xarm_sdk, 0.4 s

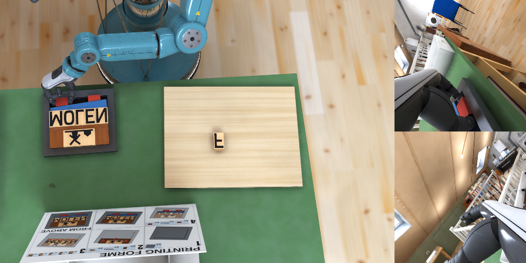R 550 -9 529, 64 77 1, 77 -64 1, 96, tips 15 -12 123, 21 106 124, 4 106 125. L 555 14 22, 36 23 -90, -53 85 0, 19, tips 15 -23 124, 15 -69 125, 6 -45 63. Base. Camera 906 518 1492, -29 -7 -96, -42 91 6
right.set_servo_cartesian([550.2, -9.3, 529.4, 41.3, -89.2, -170.8])
right.set_gripper_position(850)
right.move_thumb(15.0, -12.0, 123.1)
right.move_index(21.2, 105.6, 124.2)
right.move_middle(4.1, 106.3, 125.3)
left.set_servo_cartesian([554.7, 13.8, 21.5, 179.8, 25.2, -148.0])
left.set_gripper_position(169)
left.move_thumb(14.8, -22.8, 124.4)
left.move_index(14.8, -68.5, 125.3)
left.move_middle(6.2, -45.4, 62.8)
base.move(0.0, 0.0, 0.0)

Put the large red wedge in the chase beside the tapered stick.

right.set_servo_cartesian([550.2, -9.1, 529.2, 41.4, -89.2, -170.8])
left.set_servo_cartesian([551.9, 16.9, 20.5, 179.8, 25.2, -148.0])
left.set_gripper_position(36)
left.move_thumb(15.9, -35.7, 121.5)
left.move_index(16.7, -55.3, 122.2)
left.move_middle(6.2, -45.5, 62.8)
base.move(-0.1, 0.1, 0.0)
